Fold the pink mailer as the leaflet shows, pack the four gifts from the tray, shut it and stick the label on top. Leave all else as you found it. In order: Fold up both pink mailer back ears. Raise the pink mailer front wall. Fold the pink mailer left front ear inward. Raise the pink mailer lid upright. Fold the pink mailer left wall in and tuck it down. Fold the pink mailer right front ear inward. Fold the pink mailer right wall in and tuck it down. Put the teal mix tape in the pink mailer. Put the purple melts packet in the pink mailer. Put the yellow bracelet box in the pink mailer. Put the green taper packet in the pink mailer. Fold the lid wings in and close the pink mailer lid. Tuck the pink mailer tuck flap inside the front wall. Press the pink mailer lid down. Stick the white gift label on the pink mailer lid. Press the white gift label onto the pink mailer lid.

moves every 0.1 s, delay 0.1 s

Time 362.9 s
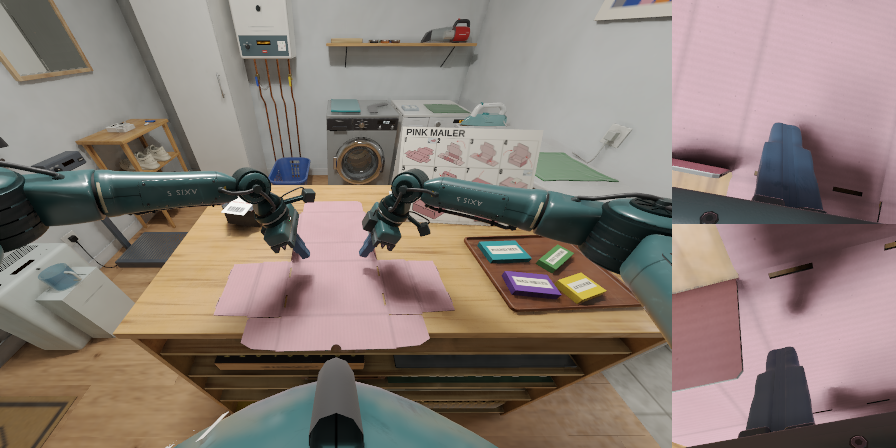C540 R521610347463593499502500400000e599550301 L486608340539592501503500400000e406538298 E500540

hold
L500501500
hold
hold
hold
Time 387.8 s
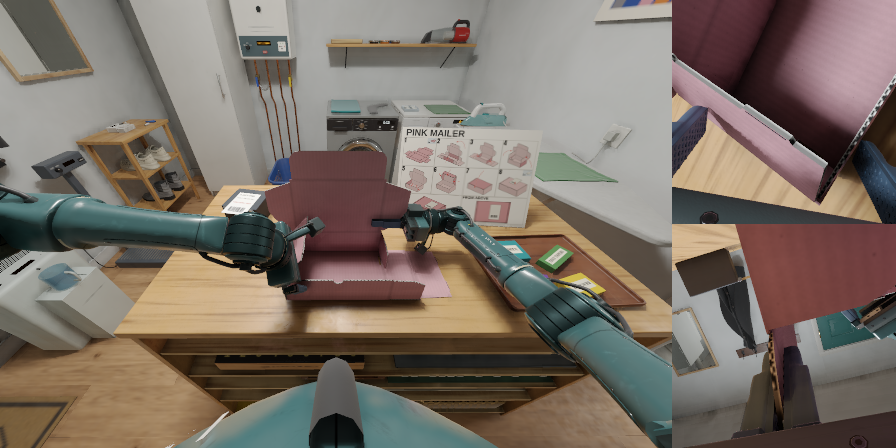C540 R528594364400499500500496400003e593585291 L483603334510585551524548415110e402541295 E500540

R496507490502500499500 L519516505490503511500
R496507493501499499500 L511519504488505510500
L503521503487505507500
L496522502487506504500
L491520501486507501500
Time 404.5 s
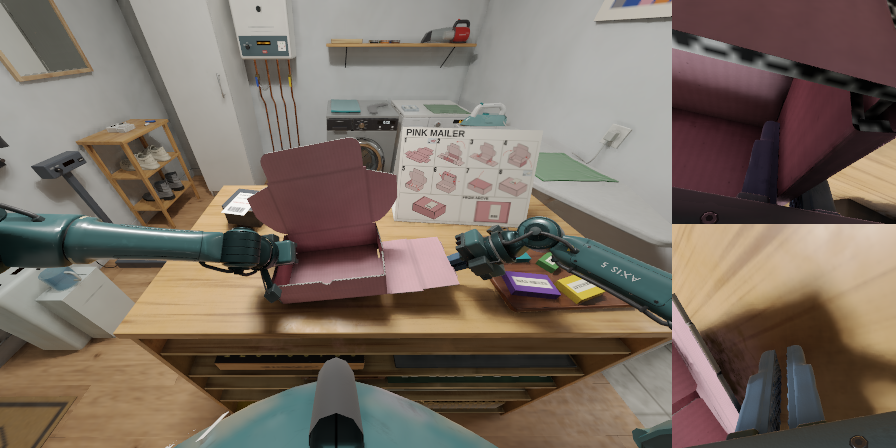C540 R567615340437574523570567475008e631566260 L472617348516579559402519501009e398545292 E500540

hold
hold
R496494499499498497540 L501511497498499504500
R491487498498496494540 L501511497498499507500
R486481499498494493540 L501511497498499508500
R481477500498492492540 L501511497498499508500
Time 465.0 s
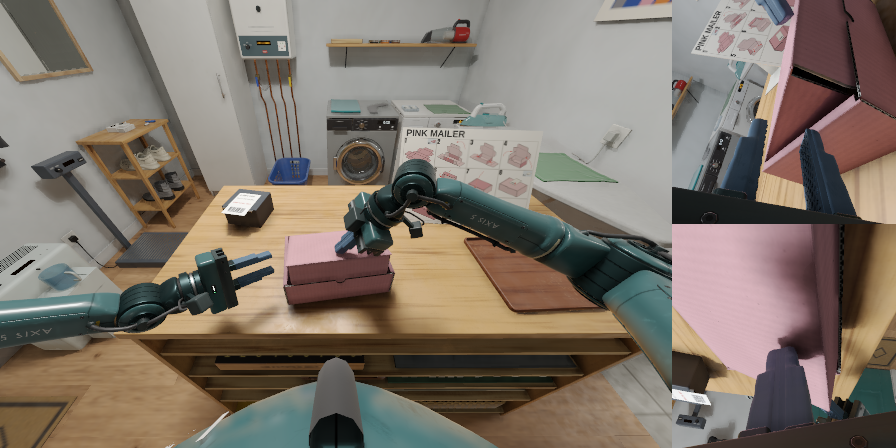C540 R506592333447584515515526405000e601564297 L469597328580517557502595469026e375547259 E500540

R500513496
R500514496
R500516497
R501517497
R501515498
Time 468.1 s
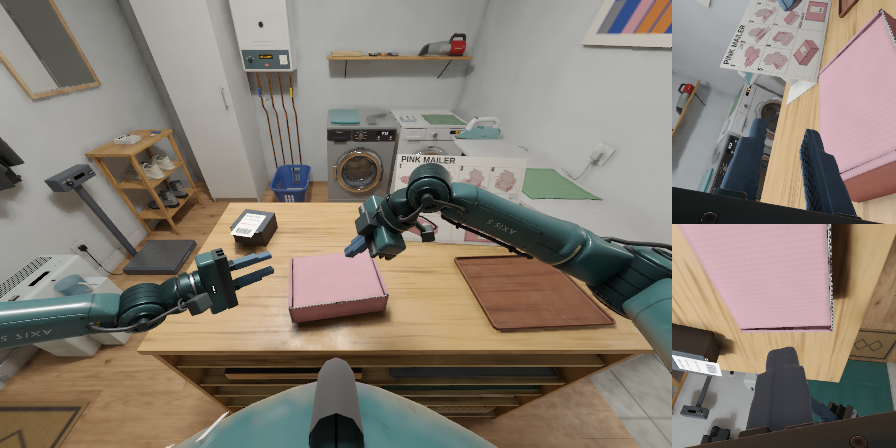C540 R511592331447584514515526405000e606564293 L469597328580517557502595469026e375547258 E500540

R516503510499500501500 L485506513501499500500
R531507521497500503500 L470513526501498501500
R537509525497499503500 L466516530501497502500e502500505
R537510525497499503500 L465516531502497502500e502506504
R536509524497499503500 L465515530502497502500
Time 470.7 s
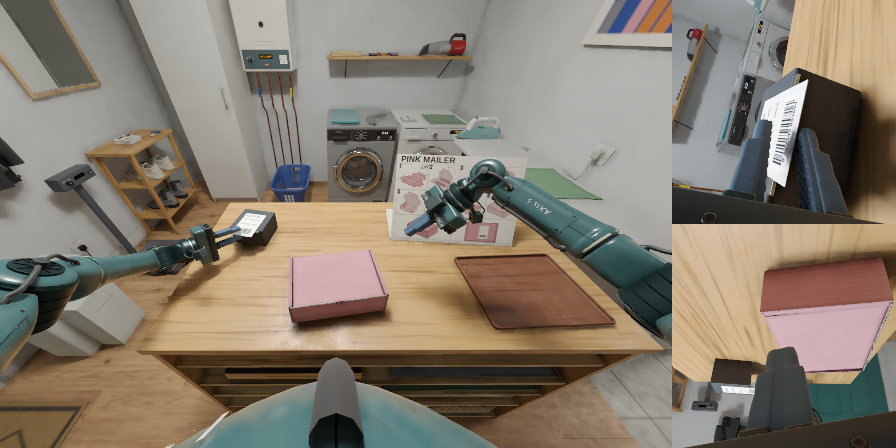C540 R551601358437578505515518403000e613566287 L426627385568520570496597476015e401567289 E500540

hold
hold
L500497497
L499488493
L497476487
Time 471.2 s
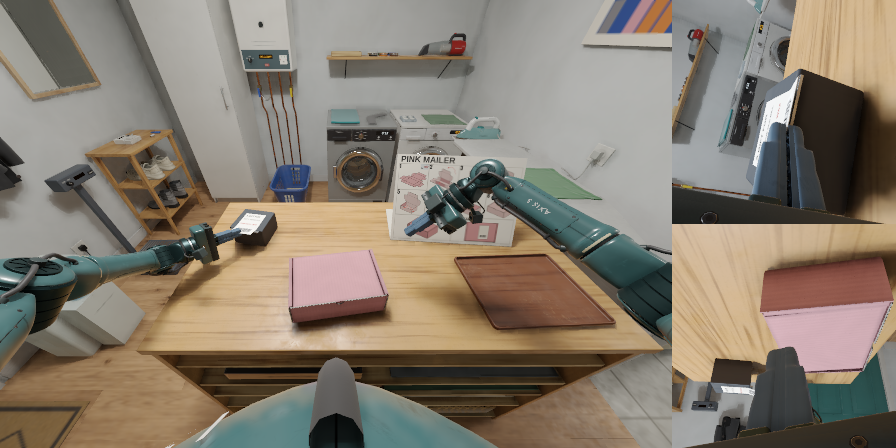C540 R551601358437578504515518403000e613566286 L426625384568520570496597476000e398564287 E500540

L497468481
L498464476e470463477
L501463473e471466470
L512469473500499500500e475479469
L528479473500497500500e481490472
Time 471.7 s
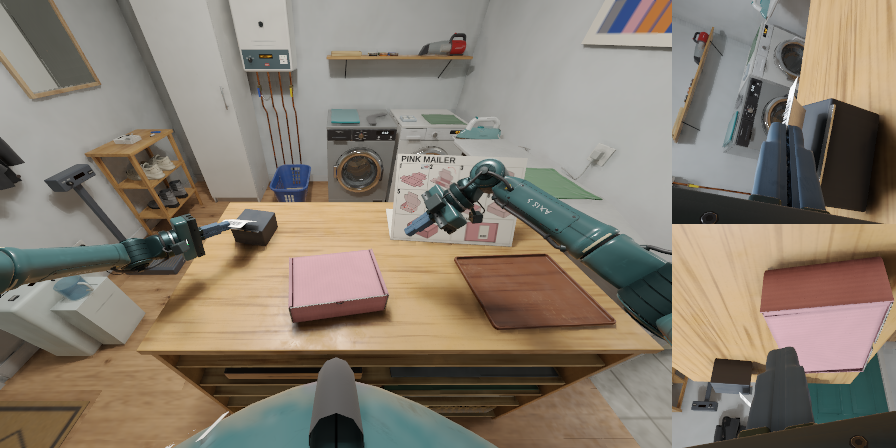C540 R551601358437577504515518403000e613566287 L425609374568520571496597476000e384549277 E500540

L540490476500496500500
L546497479500495500500
L544501482500495500500
L537501485500496500500
L532501487500497500500
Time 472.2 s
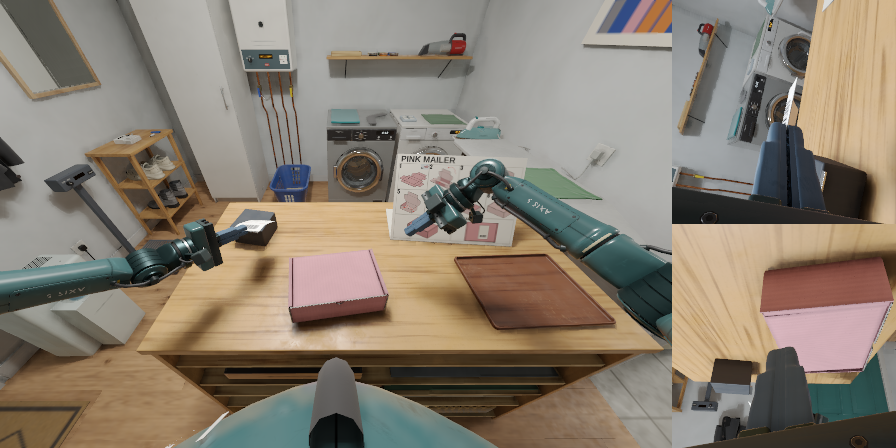C540 R551601358437578504515518403000e613566287 L445603361562520576498597476000e378552265 E500540

L532501487501497500500
L534501486501497500500
L535502486500496500500
L539502485500495501500e514500525
L543503483499495501500
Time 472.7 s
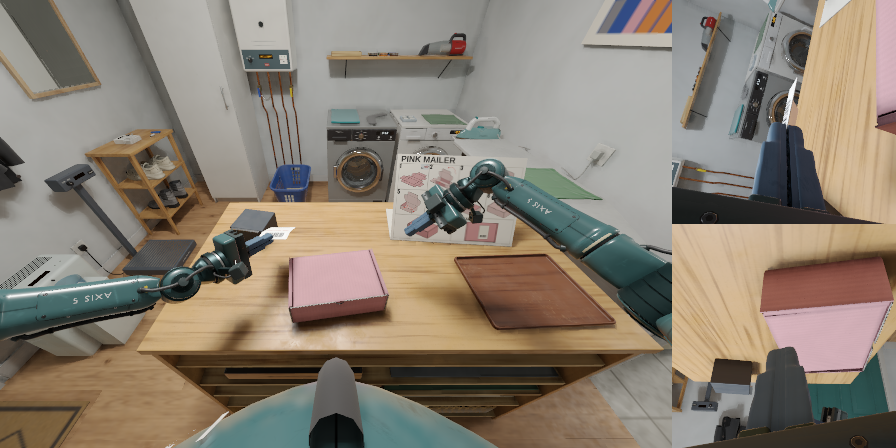C540 R551601358437578505515518403000e613566287 L465603354557519580501597476000e381558268 E500540

L546503481499494501500
L547503480500494501500
R487503500 L547503480500495500500
R469508499 L548502481500495500500
R459512498 L547502481499494500500
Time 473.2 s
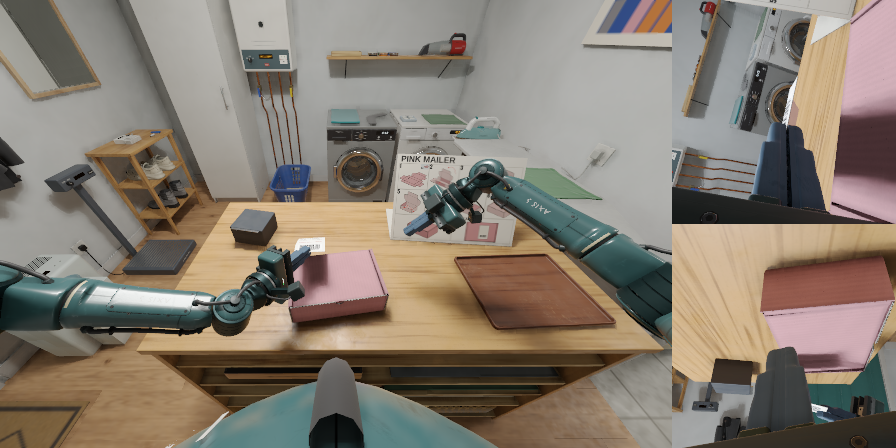C540 R549601358437577505515518403000e612566287 L490604343548520585502597476000e395564285 E500540

R458512498 L547502481499494500500
R470508498 L533501487500496500500
R488503499 L513500495
hold
hold
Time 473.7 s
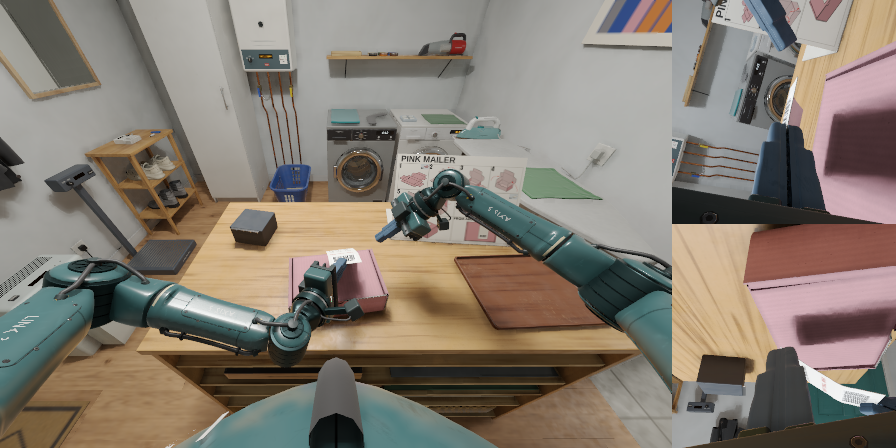C540 R532606357437578504515518403000e606570291 L509605336541520589504597476000e414574295 E500540

L500500500
hold
hold
R501500500
hold
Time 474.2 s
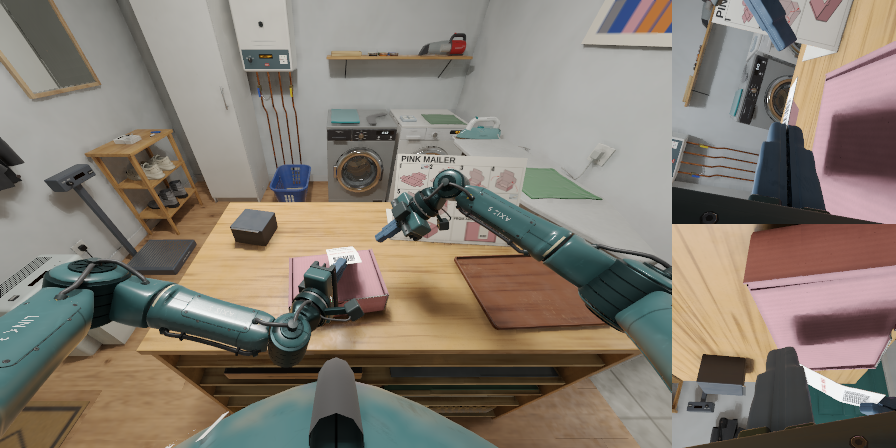C540 R532606357437578504515518403000e606570291 L509605336541520589504597476000e414574295 E500540

hold
hold
R483504498 L500517498
R466509496 L501532497
R459512496 L501532495
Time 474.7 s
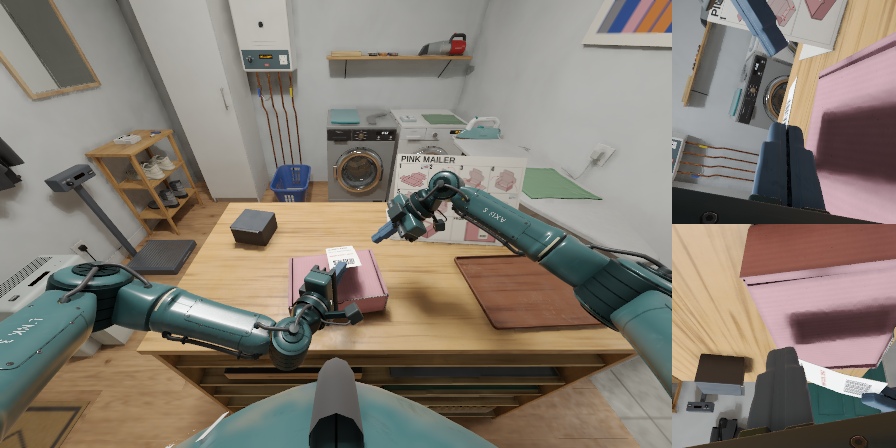C540 R527607357437578504515517403000e604570292 L509610335541520589504597476000e414575294 E500540

R462512496 L500524495
R468515496 L500518495e505507498
R474518497 L501514496501500500500
R482522498 L501511497506500501500
R489523499 L500509498510500502500
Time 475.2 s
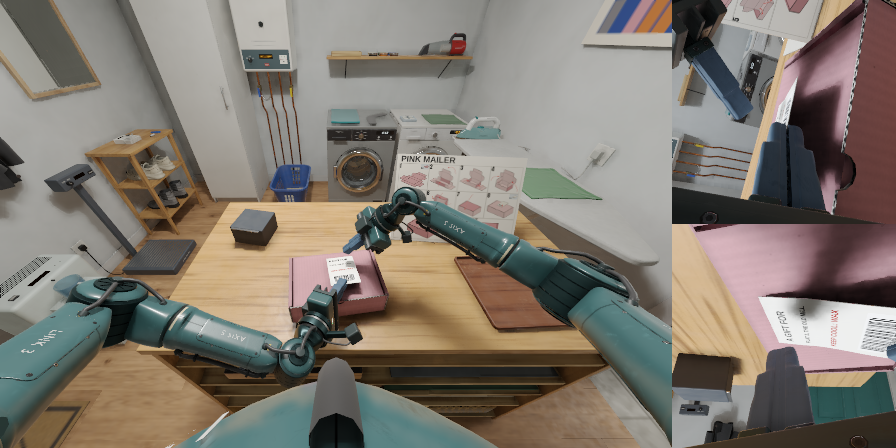C540 R509617355437578504515517403000e593576296 L510622332542517589504598480000e418583291 E500540

R495519499 L500505499507500502500
R499514499
R500512500
R500510500
R500510500
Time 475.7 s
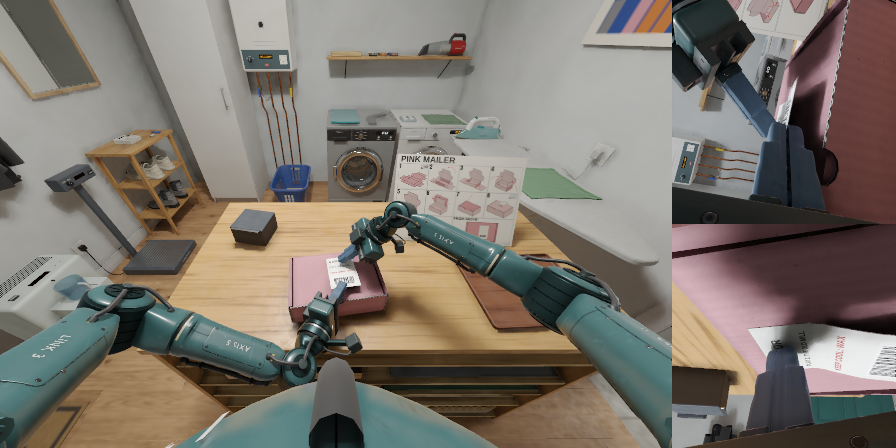C540 R507623355437577504515518403000e591578296 L510623333541512590502599486000e419585291 E500540

hold
L500500500500500499500
hold
R500510500 L500500500500500499514
hold
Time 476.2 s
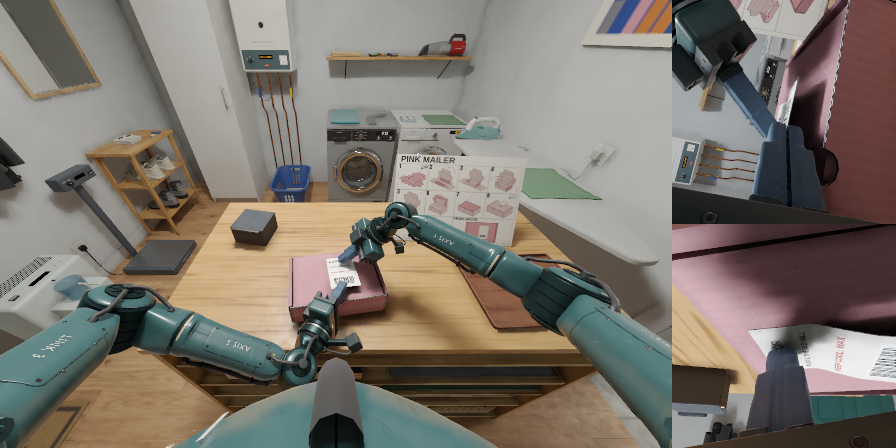C540 R507623355436577505515518403000e591579296 L510623333541511590502599487001e419585291 E500540

hold
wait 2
L500500500
L500498497
L502498484498500500500
L503501473497500500500
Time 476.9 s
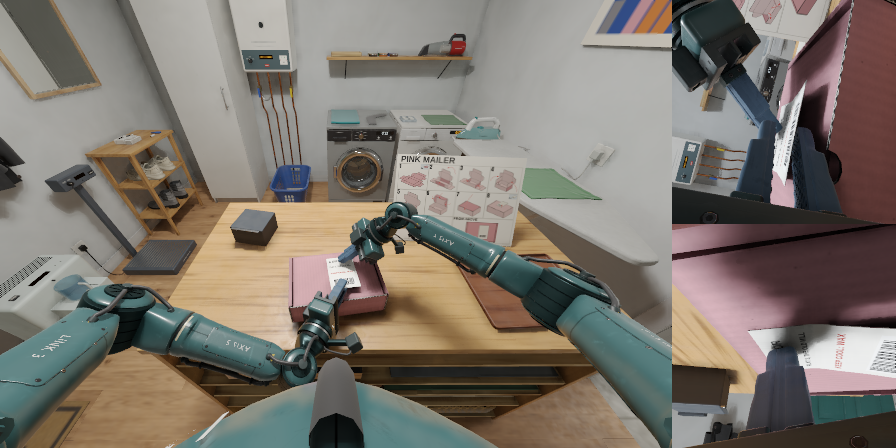C540 R507623355436577505515518403000e591579296 L510622332541511590503599487014e419585291 E500540

R501509497 L501508473494500499500
R501508492 L497514481490500498500
R503508484 L493517493489500499500
R504508476 L493513503492500499500
R504508473 L496508505495500499500
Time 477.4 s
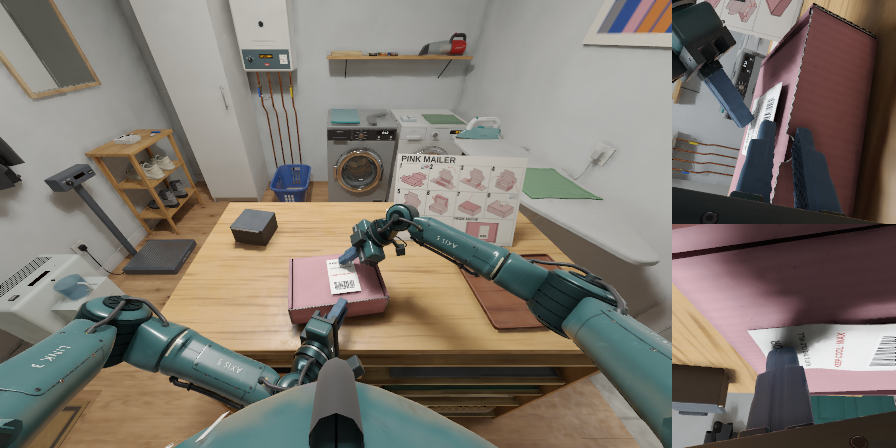C540 R508623352436577506514519403000e594579294 L510626320542522588504596474013e417588288 E500540

R504508472
R504508472 L496507505
R504507471
R503507471
R504504474
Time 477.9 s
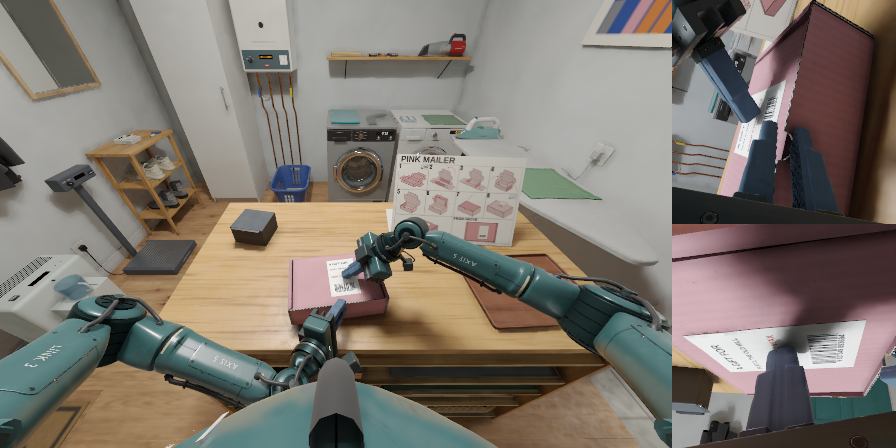C540 R510624340436577507514520403000e602580288 L509627321543524587506595471012e416587288 E500540

R507493483
R510480493
R511470501
R510471502 L496506502
R506483501 L492500494
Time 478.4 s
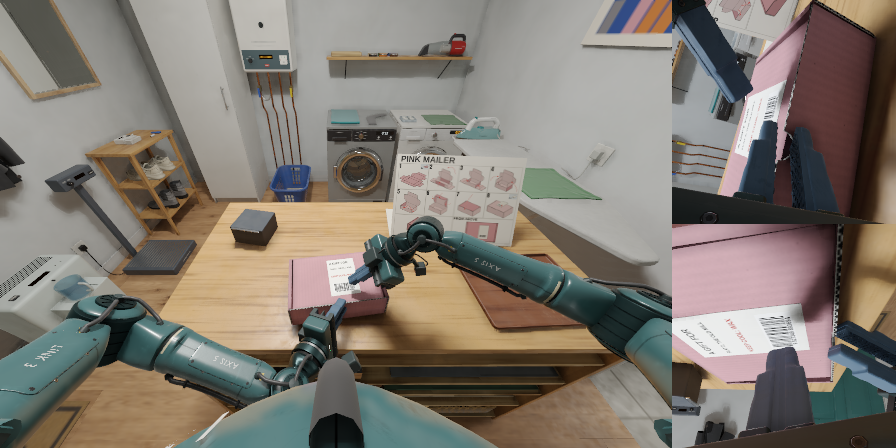C540 R514616333437578505515518403000e608577285 L509626321543524587506595471012e416587288 E500540

R502495500 L487493485
L488486479
L490483480
L494490488
R500501501
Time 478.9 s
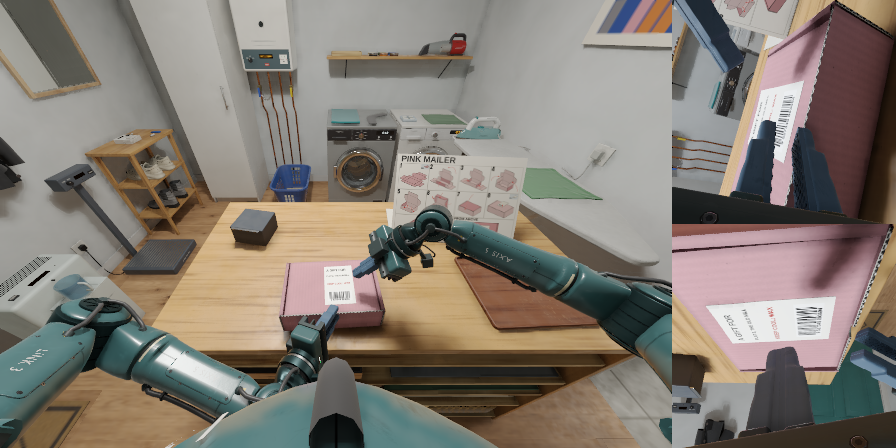C540 R516611333437578504515517403000e610575285 L504621313542526587505595469014e411586285 E500540

hold
hold
R491508493500502500500 L481493497e483488497
R482517486500505500500 L461486495
R479520483500505500500 L452487496
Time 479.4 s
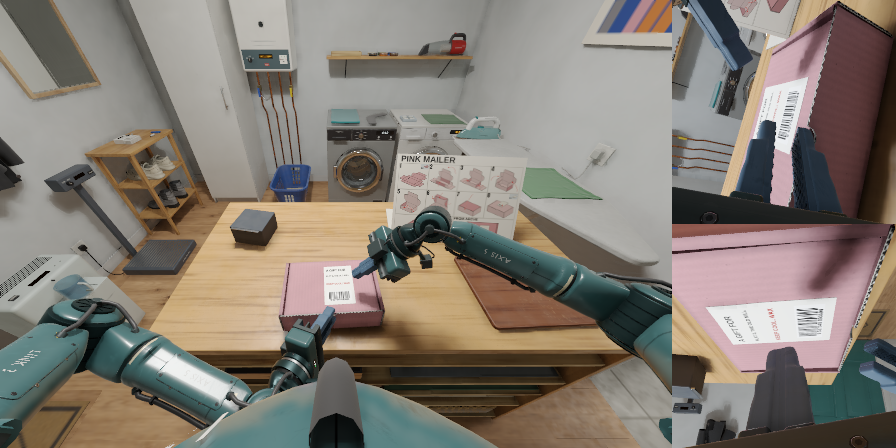C540 R514613332437578505514517402000e609575285 L500620312542526587505595469014e407584284 E500540

R481519485501505500500 L450491498
R489516490 L450493500
R496512496 L450494501e460463463
R500511500 L450495501e464465454
R501510500 L450494501501499500500e467469444
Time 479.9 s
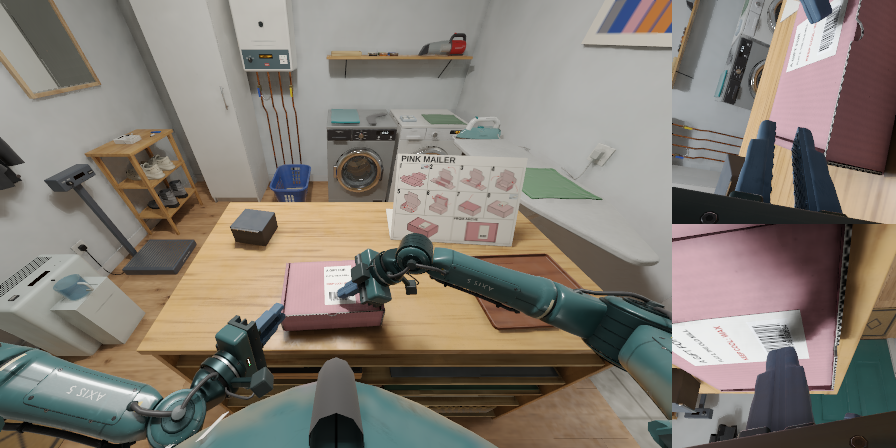C540 R507622325438578509507518402000e607581284 L473614310542526587505595469014e383566268 E500540

R500506500 L450494501e474471440
L453495501
R500505499499500500500 L470498501
L490500501
hold
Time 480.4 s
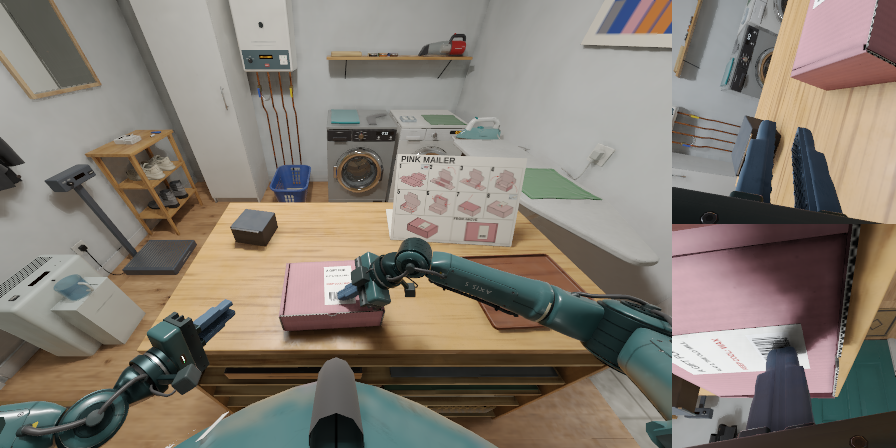C540 R507624326437577510507518402000e607582283 L449612311541526587505595470014e371551241 E500540

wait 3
L500500501
hold
hold
L500500501
hold
hold
R502491500499500499540 L500500500500500499540
